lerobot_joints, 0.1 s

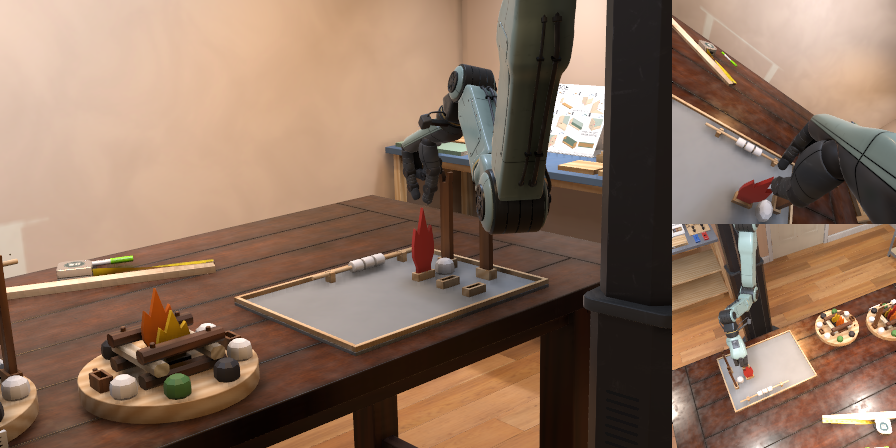R joints 41 18 104 18 -85 -23, 573 -325 1097, 6 -2 -100, 97 -23 7, 4, tips 19 39 149, 21 73 150, 8 52 90, -13 48 79. Torso joints 831. Base. Camera -618 1059 1504, 70 -67 -25, -70 -71 -5
{"j1.pos": 41.3, "j2.pos": 17.9, "j3.pos": 103.9, "j4.pos": 17.6, "j5.pos": -84.6, "j6.pos": -23.5, "grip.pos": 4, "thumb_x.pos": 19.0, "thumb_y.pos": 39.0, "thumb_z.pos": 148.7, "index_x.pos": 21.3, "index_y.pos": 72.9, "index_z.pos": 150.5, "middle_x.pos": 7.8, "middle_y.pos": 52.3, "middle_z.pos": 89.7, "ring_x.pos": -13.2, "ring_y.pos": 48.4, "ring_z.pos": 79.4, "t1.pos": 831.5, "forward.pos": 0.0, "left.pos": 0.0, "turn_left.pos": 0.0}

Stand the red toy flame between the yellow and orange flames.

{"j1.pos": 41.1, "j2.pos": 17.5, "j3.pos": 103.5, "j4.pos": 17.5, "j5.pos": -83.7, "j6.pos": -23.6, "grip.pos": 4, "thumb_x.pos": 19.1, "thumb_y.pos": 39.1, "thumb_z.pos": 148.7, "index_x.pos": 20.8, "index_y.pos": 72.7, "index_z.pos": 150.1, "middle_x.pos": 7.8, "middle_y.pos": 52.3, "middle_z.pos": 89.4, "ring_x.pos": -13.2, "ring_y.pos": 48.6, "ring_z.pos": 79.5, "t1.pos": 831.4, "forward.pos": 0.0, "left.pos": 0.0, "turn_left.pos": 0.0}
